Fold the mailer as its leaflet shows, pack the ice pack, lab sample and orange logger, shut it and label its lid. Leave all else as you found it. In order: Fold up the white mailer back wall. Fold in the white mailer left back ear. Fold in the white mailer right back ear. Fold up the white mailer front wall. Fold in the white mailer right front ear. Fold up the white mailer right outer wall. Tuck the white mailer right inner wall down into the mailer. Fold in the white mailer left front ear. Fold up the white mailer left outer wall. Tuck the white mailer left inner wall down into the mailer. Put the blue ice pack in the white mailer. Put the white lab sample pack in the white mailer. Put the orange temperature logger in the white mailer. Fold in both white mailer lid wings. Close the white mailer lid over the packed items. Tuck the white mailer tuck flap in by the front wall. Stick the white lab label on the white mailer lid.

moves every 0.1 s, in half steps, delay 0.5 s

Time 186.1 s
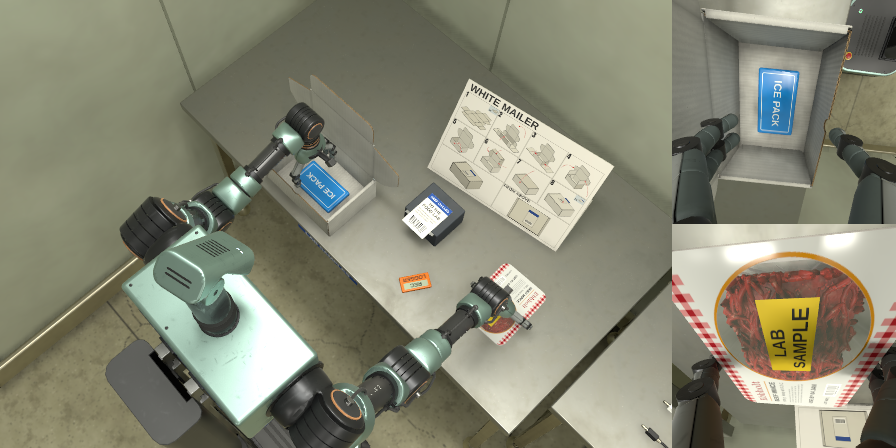C567 R589956384534592518432510572126t500427646i512597633m488589636e515873321 L465926469503600502433503426100t500559645i512442647m488442647e407879412

R444462451500462500500t500501500i500496502m500495504 L499498496
R442460451500462498500i500496502m500494504
R461472468500474500500t500501500i500495503m500493504
R486488488t500499499i500496503m500493504
Ri500496503m500493503
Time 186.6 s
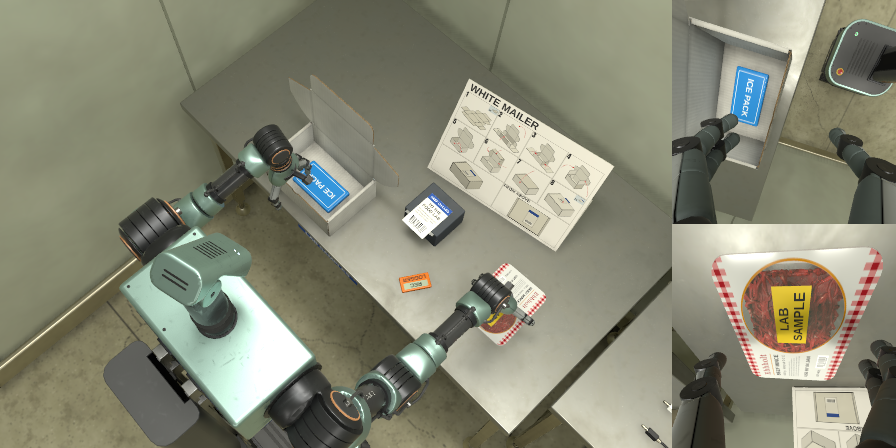C567 R587944383532592520428510568126t500425646i512593635m488587639e510877317 L453915451508600505446508416100t500559645i512442647m488442647e386881405

R500500500500500500500i500496503m500494503
Rt500494497i500496503m500495501
Ri500496503m500496501
Rt500496498i500496503m500494500
Ri500495503m500495500
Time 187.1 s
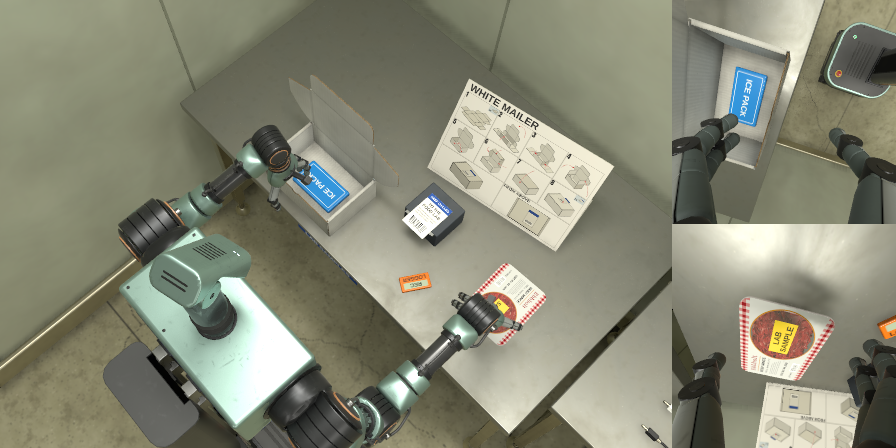C567 R575936374526592528413510548126t500425645i512587638m488579644e501884304 L453915450508600504447508416100t500559645i512442647m488442647e386881405

Ri500494503m500495500
Ri500494503m500495500
Ri500495503m500495500
Ri500496502m500495500
Ri500496501m500496500
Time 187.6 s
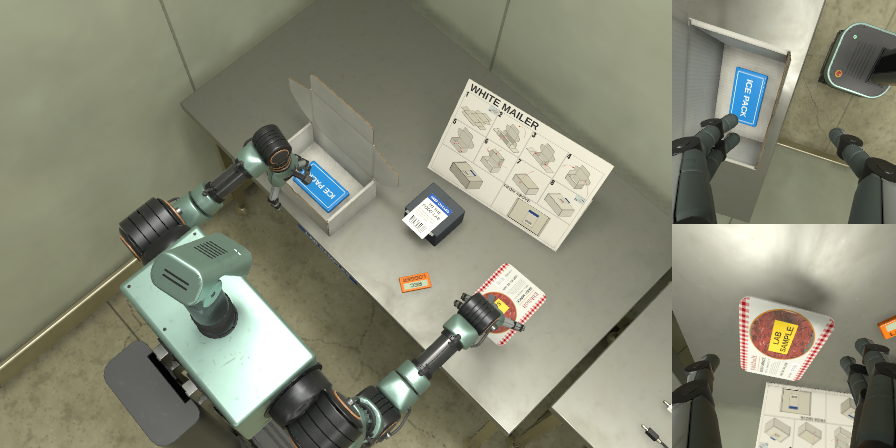C567 R575936374526592528413510548126t500420642i512582642m488570647e501884304 L453915450508600504447508416100t500559645i512442647m488442647e386881405

Ri500495500m500496500
Ri500495500m500495500
Ri500496500m500495500
Ri500496500m500495500
Ri500496500m500495500
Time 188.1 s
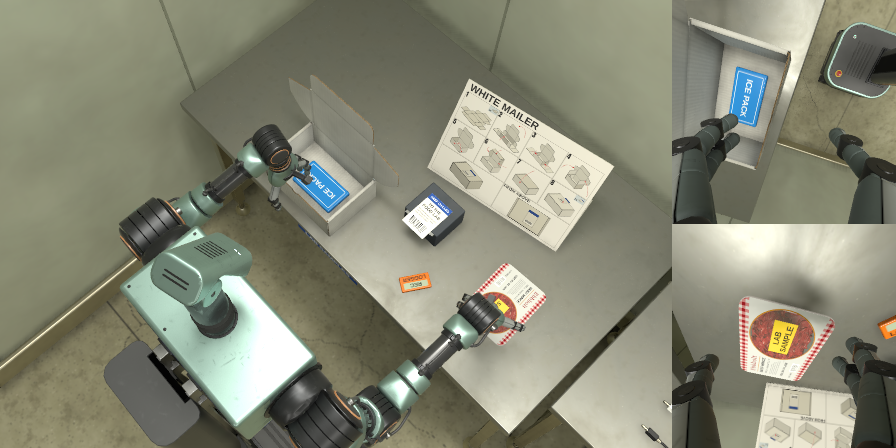C567 R575936374526592528413510548126t500419642i512574646m488562647e501884304 L453915451508600504447507416100t500559645i512442647m488442647e386881405

Ri500496500m500495500
Ri500496500m500495500
Ri500496500m500495500
Ri500496500m500495500
Ri500496500m500495500
Ri500496500m500495500
Ri500496500m500495500
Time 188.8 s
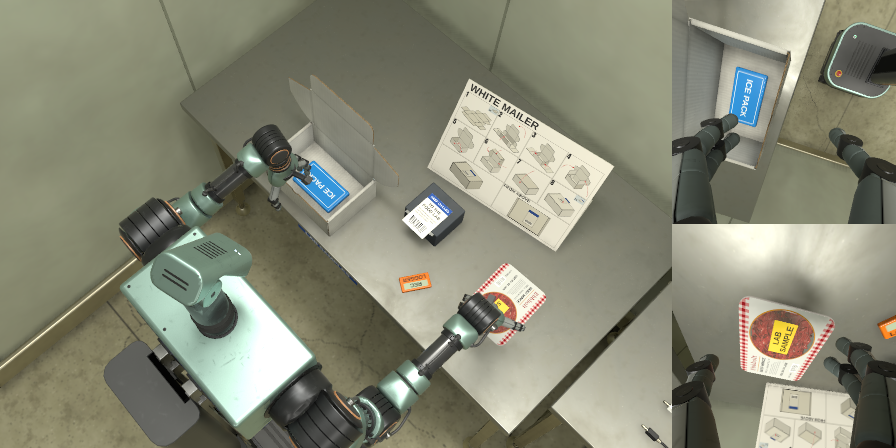C567 R575936374526592528413510548121t500419642i512564647m488552647e501884304 L453915450508600504447508416100t500559645i512442647m488442647e386881405

Ri500496500m500495500
Ri500496500m500495500
Ri500496500m500495500
Ri500496500m500495500
Ri500496500m500495500
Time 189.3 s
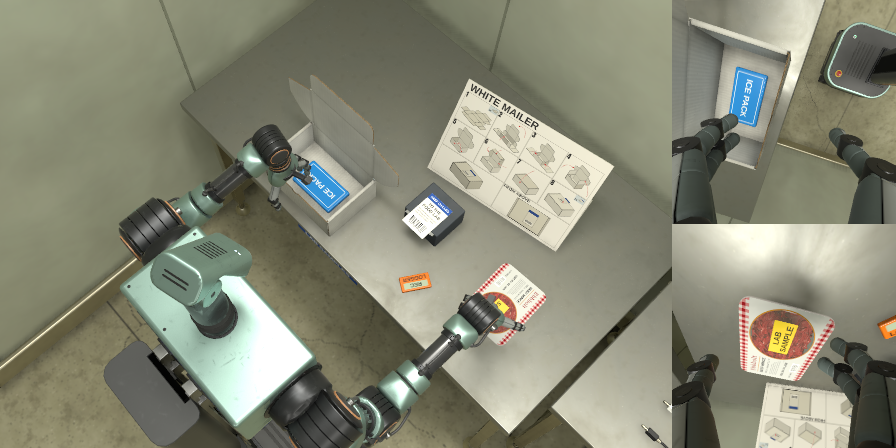C567 R575936374526592528413510548115t500419642i512558647m488545647e501884304 L453915450508600504447508416100t500559645i512442647m488442647e386881405

Ri500496500m500495500
Ri500496500m500495500
Ri500496500m500495500
Ri500496500m500495500
Ri500495500m500495500
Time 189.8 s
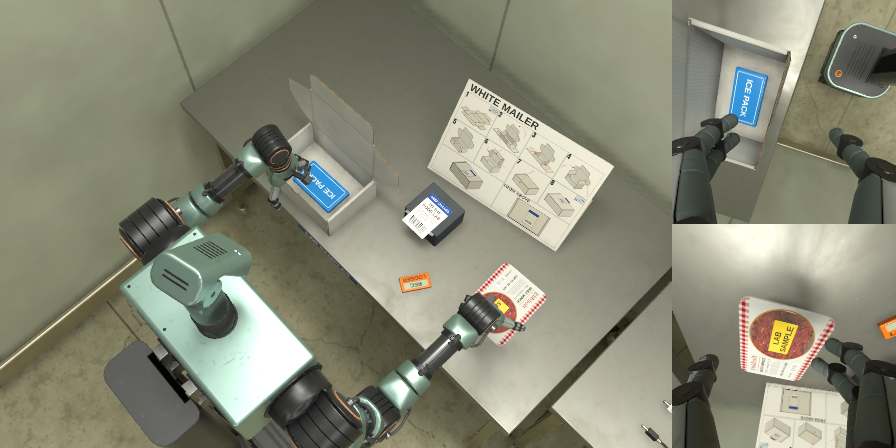C567 R575936374526592528413510548108t500419642i512552647m488538647e501884304 L453915450508600504447508416100t500559645i512442647m488442647e386881405

Ri500495500m500495500
Ri500495500m500495500
Ri500495500m500495500
Ri500495500m500495500
Ri500495500m500495500
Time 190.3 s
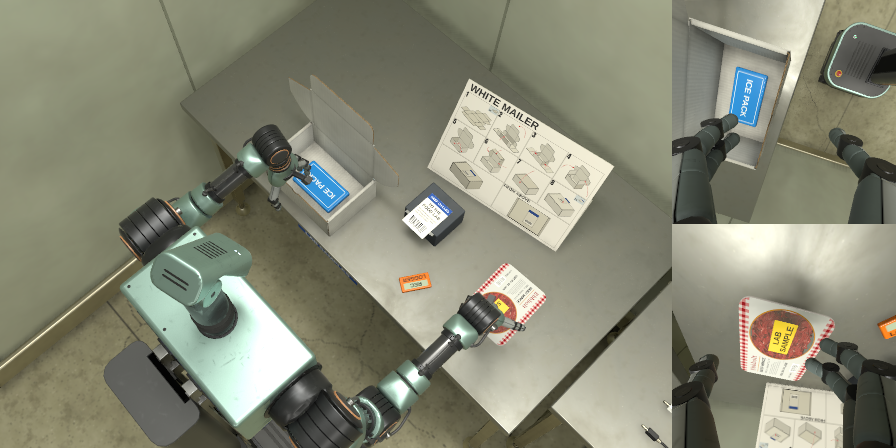C567 R575936374526592528413510548102t500419642i512546647m488530647e501884304 L453915450508600504447508416100t500559645i512442647m488442647e386881405

Ri500495500m500495500
Ri500495500m500495500
Ri500495500m500495500
Ri500495500m500495500
Ri500495500m500495500
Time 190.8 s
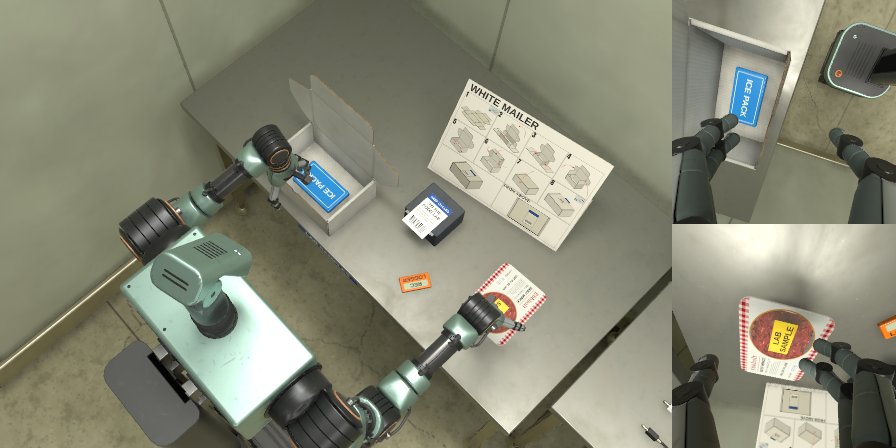C567 R575936374526592528413510548095t500419642i512539647m488523647e501884304 L453915450508600504447508416100t500559645i512442647m488442647e386881405

Ri500494500m500495500
Ri500494500m500495500
Ri500494500m500495500
Ri500494500m500495500
Ri500494500m500494500
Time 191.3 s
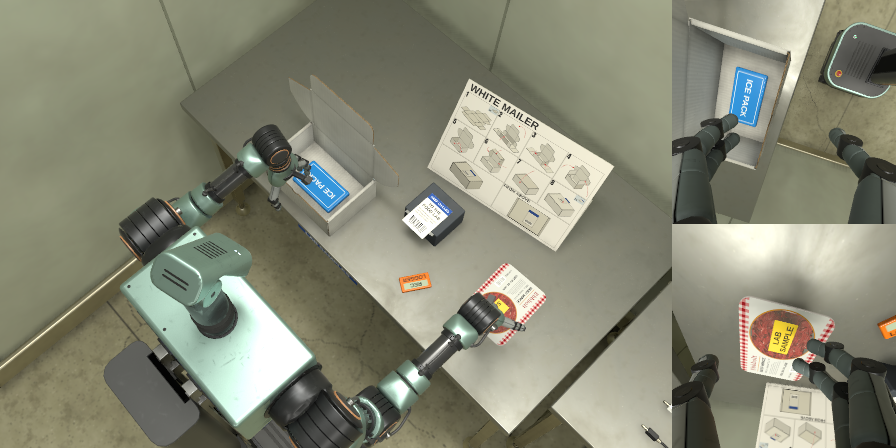C567 R575936374526592528413510548088t500419642i512532647m488516647e501884304 L453915450508600504447508416100t500559645i512442647m488442647e386881405

Ri500494500
Ri500494500
Ri500494499
Ri500494500
Ri500495500
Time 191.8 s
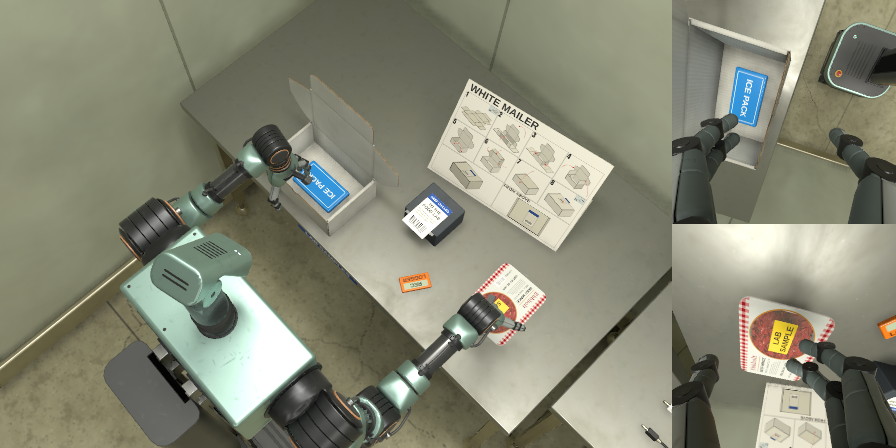C567 R575936374526592528413510548080t500419642i512524647m488509647e501884304 L453915450508600504447508416100t500559645i512442647m488442647e386881405

Ri500495500
Ri500494500
Ri500495500
Ri500495500
Rt500512504i500496498m500496498
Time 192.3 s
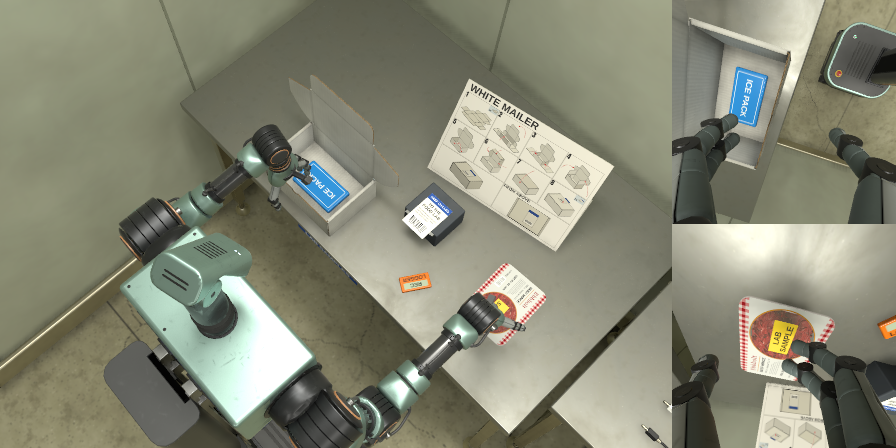C567 R575936374526592528413510548074t500419642i512515647m488504647e501884304 L453915450508600504447508416100t500559645i512442647m488442647e386881405

Rt500531506i500490495m500489495
Rt500519502i500498500m500501500
Rt500513499m500504502
Rt500509498
Rt500510499
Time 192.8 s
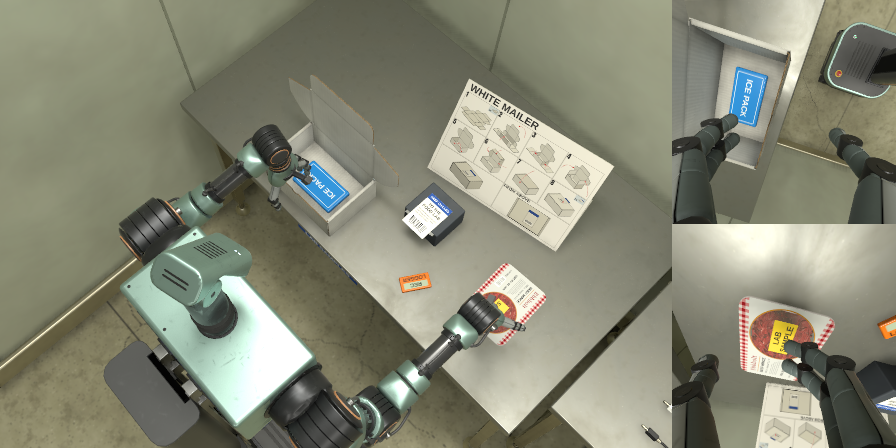C567 R575936374526592528413510548070t500419642i512507647m488504647e501884304 L453915450508600504447508416100t500559645i512442647m488442647e386881405

Rt500509500
Rt500507500
Rt500506500
Rt500505500
Rt500505500
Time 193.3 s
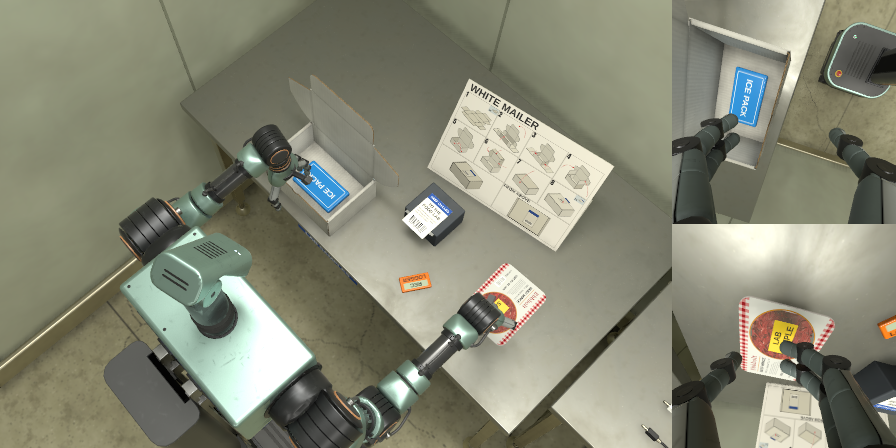C567 R575936374526592528413510548041t500446646i512504646m488503646e501884304 L453915450508600504447508416100t500559645i512442647m488442647e386881405

Rt500505500
Rt500505500
Rt500505500
Rt500505500
Rt500505500
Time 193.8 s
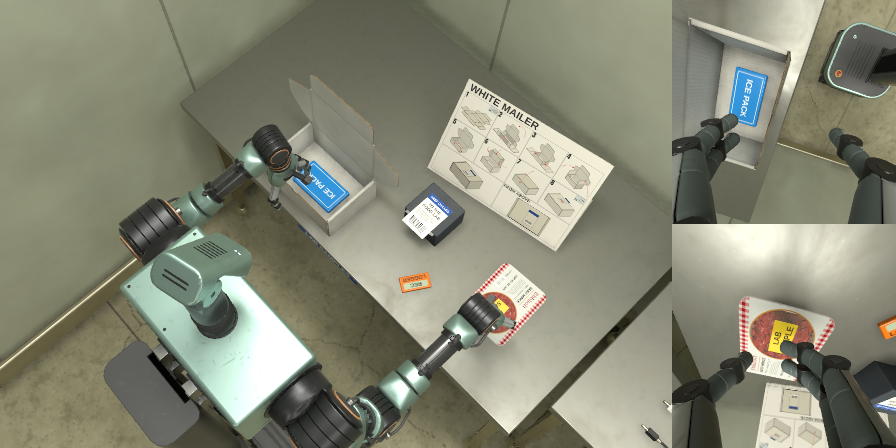C567 R575936374526592528413510548030t500457645i512504646m488504647e501884304 L453915450508600504447508416100t500559645i512442647m488442647e386881405

Rt500505500
Rt500505500
Rt500505500
Rt500505500
Rt500505500
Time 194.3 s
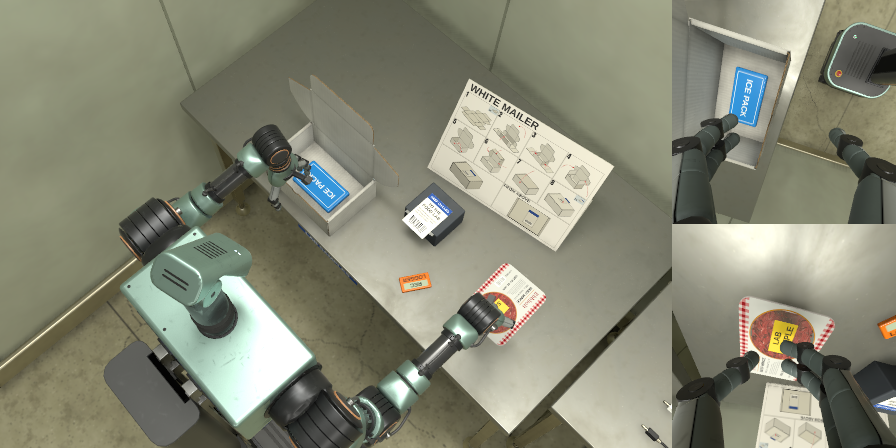C567 R575936374526592528413510548022t500465645i512504646m488504647e501884304 L453915450508600504447508416100t500559645i512442647m488442647e386881405

Rt500505500
Rt500505500
Rt500505500
Rt500505500
Rt500505500
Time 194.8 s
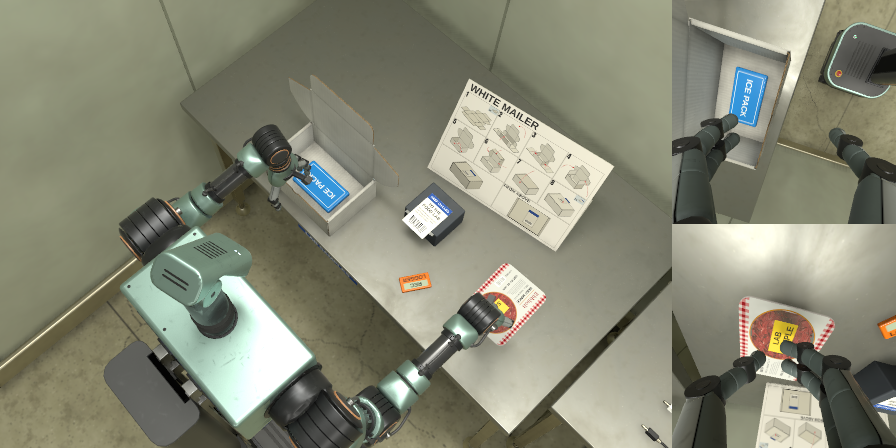C567 R575936374526592528413510548015t500472645i512504646m488504647e501884304 L453915450508600504447508416100t500559645i512442647m488442647e386881405

Rt500505500
Rt500505500
Rt500498500i500514500m500510499
Rt500488500i500521500m500517500
Rt500485500i500525500m500529500
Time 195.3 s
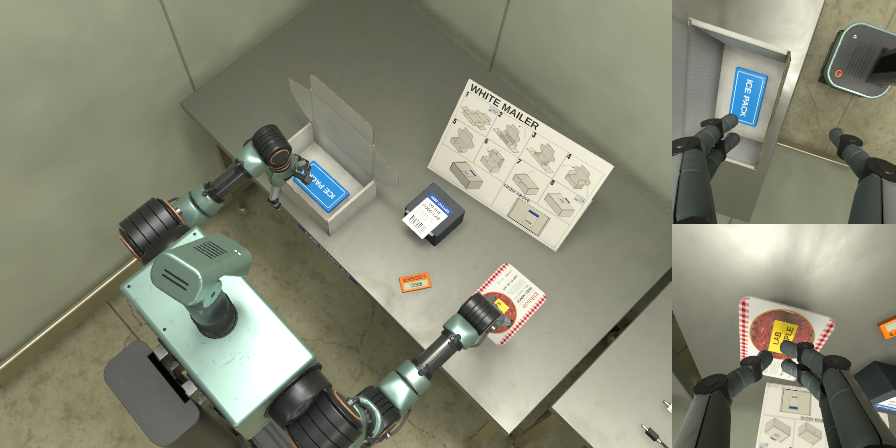C567 R575936374526592528413510548007t500480645i512504646m488504647e501884304 L453915450508600504447508416100t500559645i512442647m488442647e386881405

Rt500480500i500527500m500532500
Rt500475500i500529500m500526501
Rt500472500i500527501m500527500
Rt500469500i500526500m500530500
Rt500472499i500525499m500531498
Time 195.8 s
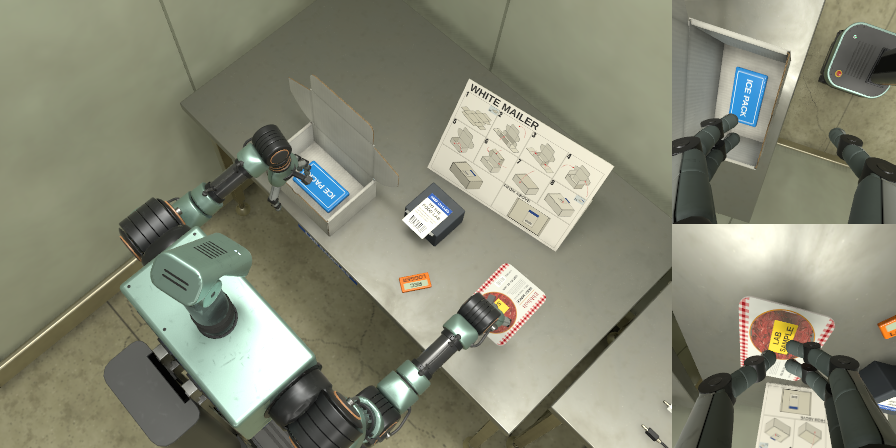C567 R575936374526592528413510548015t500480646i512514646m488511646e501884304 L453915450508600504447508416100t500559645i512442647m488442647e386881405

Rt500474493i500526493m500529491
Rt500477489i500524491m500523489
Rt500474482i500527485m500523486
R499496498i500523486m500519488 L499500498
Rt500488490m500513491e501508502 L499506498e504510501
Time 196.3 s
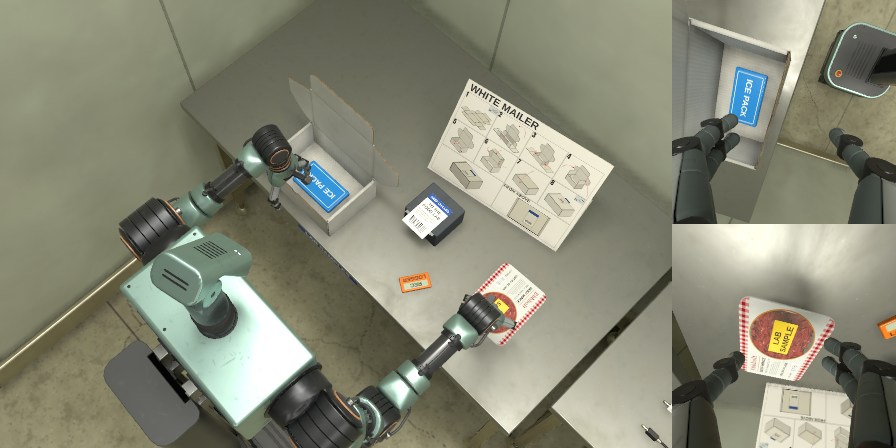C567 R575936374526592528413510548097t500442647i512556648m488556648e501884304 L453915450508600504447508416100t500559645i512442647m488442647e386881405

Rt500495495e503518503 L499516498e504518501
Re503524503 L500522498e504526501
Re505528503 L500526498e504530501
Re505532503 L499532498e502536500
Re507536506 L499534498e501538502
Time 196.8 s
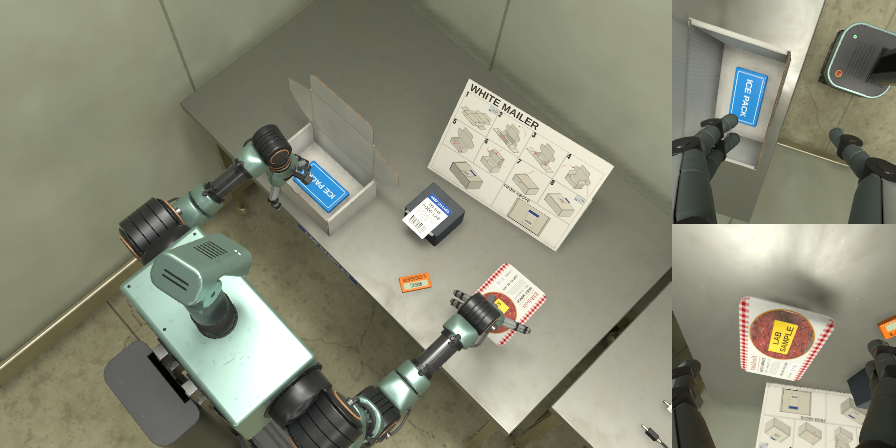C567 R575936374526592528413510548126t500403630i512595634m488596633e501884304 L453915450508600504447508416100t500559645i512442647m488442647e386881405

Re507536506 L498536500e501540502
Re507534506 L498534500e504536501
Re507530506 L500530498e504534501
R500498498e507526506 L500526498e504530501
Re507520506 L499520498e502524500
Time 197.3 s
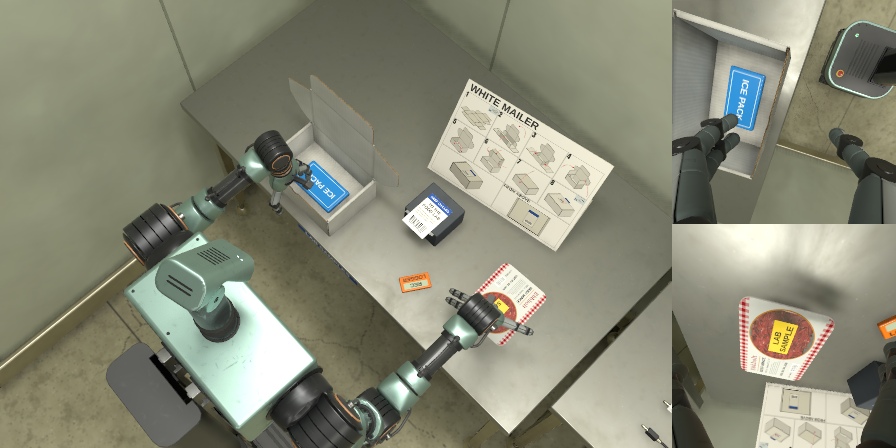C567 R575936374526592528413510548126t500398626i512602629m488602629e501891304 L453922450508600504447507416100t500559645i512442647m488442647e386888405

L499514498e502514500
hold
hold
hold
hold
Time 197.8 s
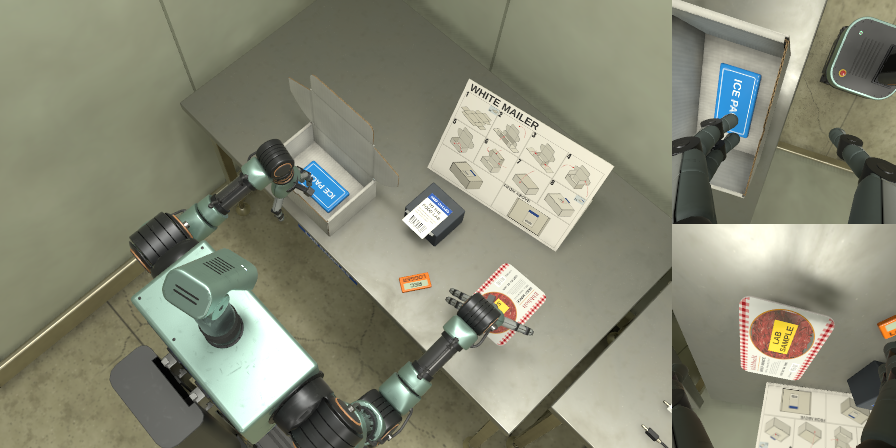C567 R575936374526592528413510548126t500398626i512602629m488602629e503900305 L453932451508600504447507416100t500559645i512442647m488442647e386898405

R524502512490514508500
R548502524478528515500
R556502531475534518500
R553506528477532519500
R540514520482524514500
R526524511488516507500
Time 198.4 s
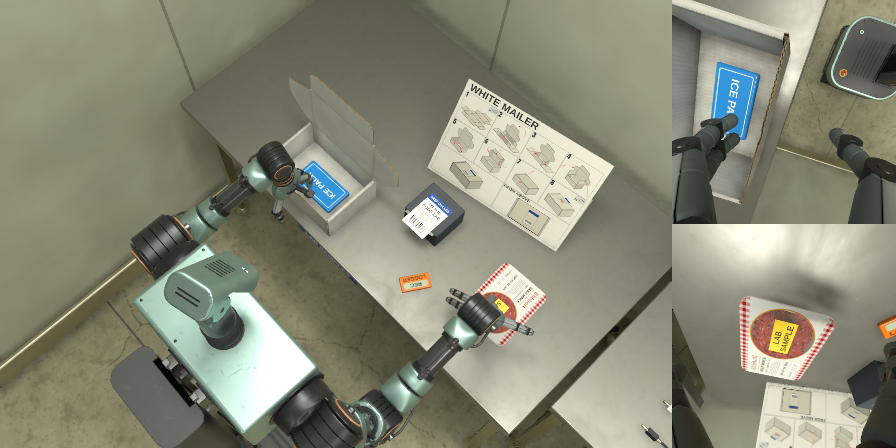C567 R575936374526592528413510548126t500398626i512602629m488602629e503902305 L453934450508600504447508416100t500559645i512442647m488442647e386899405

R512524503493510504500
R502512499
hold
R499500498
hold
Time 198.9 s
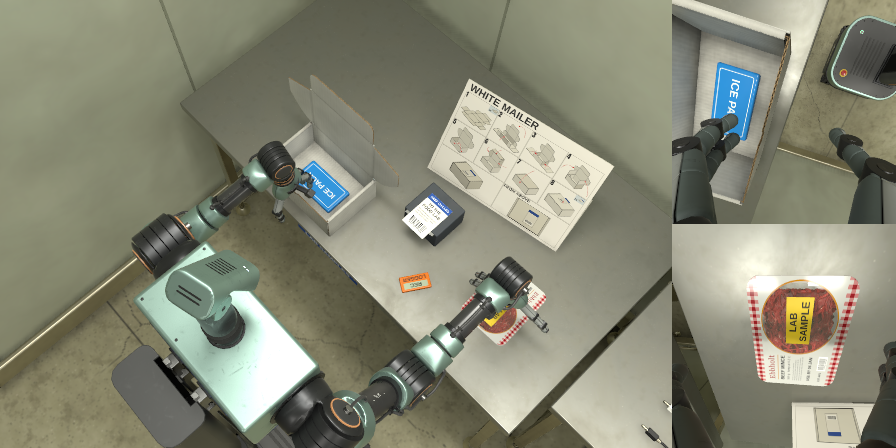C567 R589939381515599503427509567126t500398625i512602629m488602629e521886324 L453934451508600504447507416100t500559645i512442647m488442647e386899405

hold
R493514511
R486530521
R490536514
R495538503
R501534496500500500500
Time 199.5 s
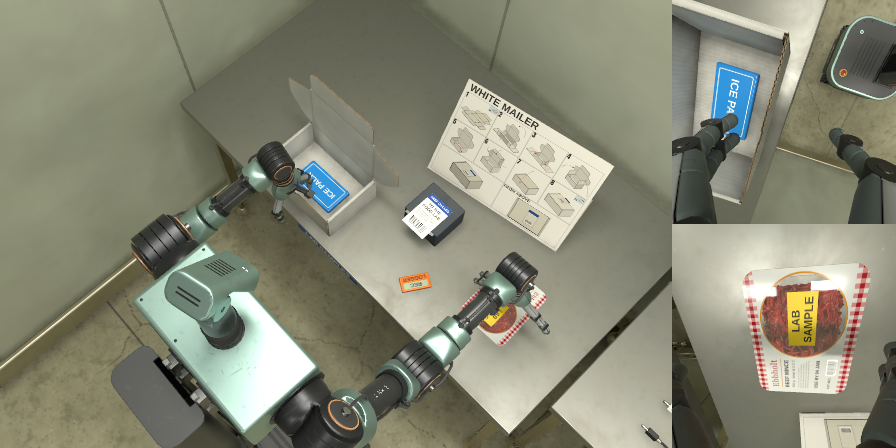C567 R590942381513599499430510570126t500398625i512602629m488602629e524882327 L453934450508600504447508416100t500559645i512442647m488442647e386899405

R504530491
R507522487
R507516487
R506506491
hold
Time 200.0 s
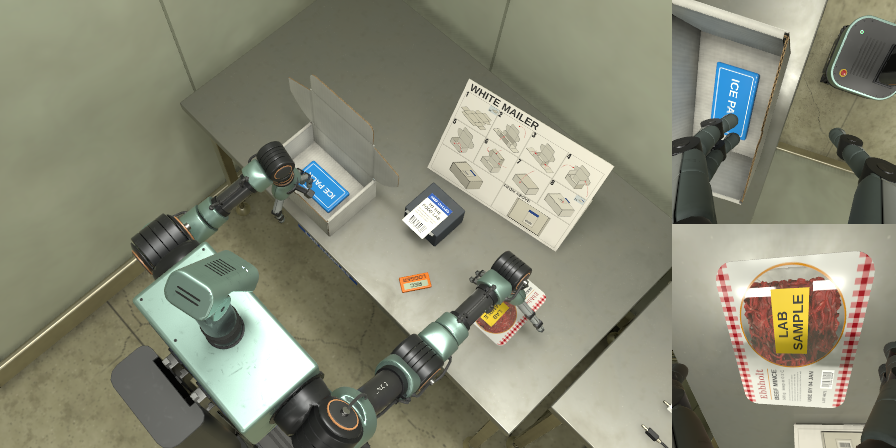C567 R589950384513599499430510570126t500398625i512602629m488602629e524880330 L453934451508600504447508416100t500559645i512442647m488442647e386899405

hold
hold
hold
Rt500505505m500494504
hold
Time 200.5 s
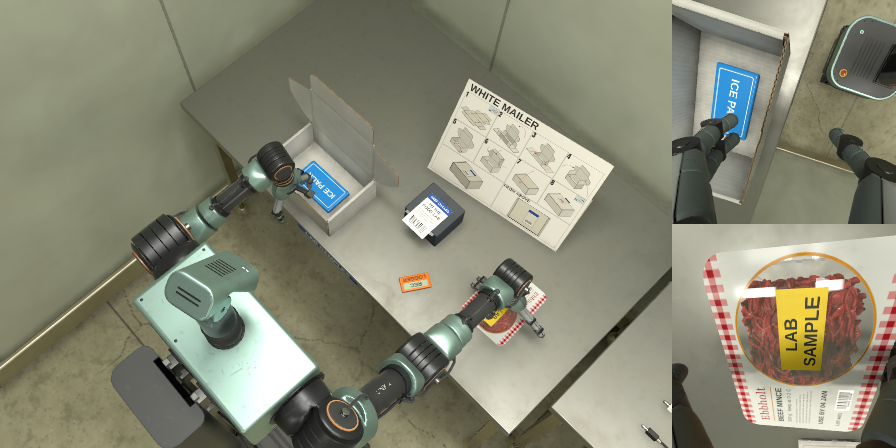C567 R591956382513599499430510570126t500398625i512603628m488602629e526878330 L453934450508600504447508416100t500559645i512442647m488442647e386899405

Rt500505504m500497501
Rt500507506m500502499
Rt500507505
Rt500506504
Rt500506504
Rt500504503
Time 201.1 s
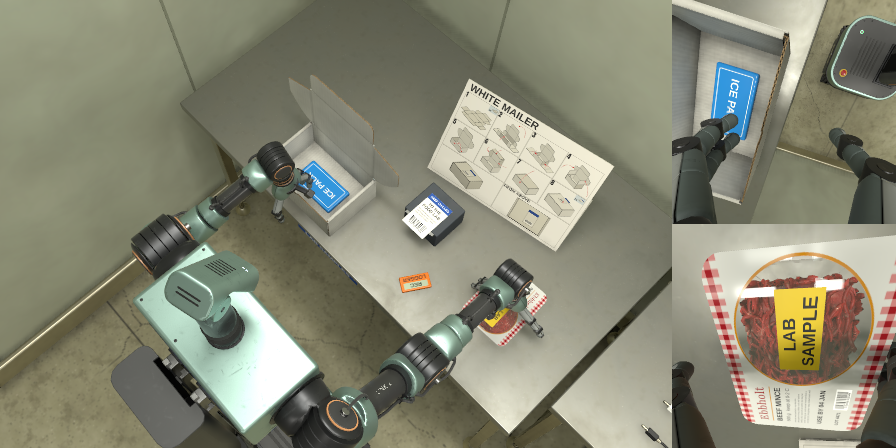C567 R591956382513599499430510570126t500402630i512602628m488598631e527878330 L453934450508600504447508416100t500559645i512442647m488442647e386899405

Rm500501499
Rt500503502
Rt500503502
Rt500503502
Rt500502502
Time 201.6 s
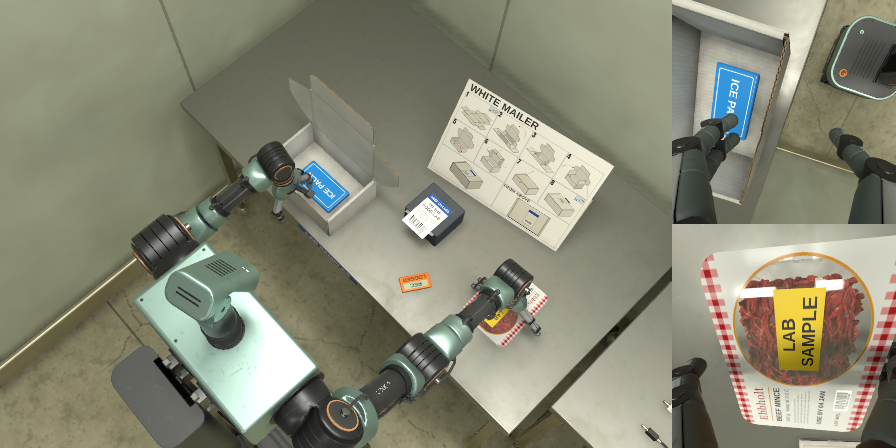C567 R591956382513599499430510570126t500411636i512602628m488601630e526878330 L453934450508600504447508416100t500559645i512442647m488442647e386899405

Rt500502502
Rt500503502
Rt500505503
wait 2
Rt500502501
hold
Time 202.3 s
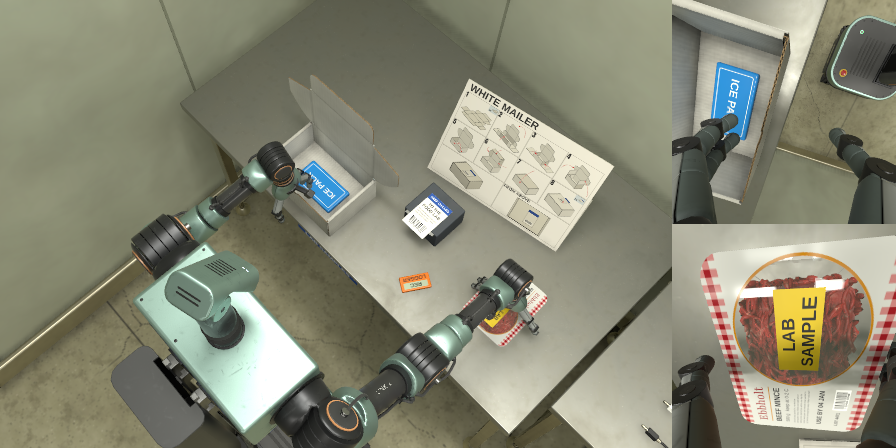C567 R591956382513599499430510570126t500416640i512602628m488601629e526878330 L453934450508600504447508416100t500559645i512442647m488442647e386899405

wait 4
Rt500499499i500498502m500498502
Rt500507502i500493505m500493505
Rt500500501i500494503m500494503
Rt500498500i500501499m500501499
Rt500498499m500504497
Rt500502501
Rt500502501
